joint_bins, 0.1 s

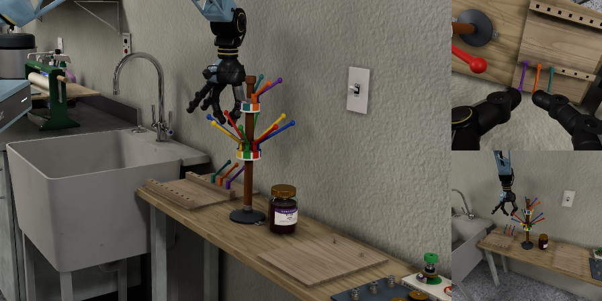R joints 4 54 49 91 -46 57 -74, 712 331 253, 0 0 -100, -69 73 0, 13, tips 0 -19 176, 30 124 157, 0 17 178, -30 125 157. Torso joints 606. Camera 579 -1423 612, 7 96 -25, 100 -7 1

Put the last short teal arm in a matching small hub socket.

124 135 125 124 129 125 131 21 128 128 128 128 128 128 128 128 128 128 128 128 128
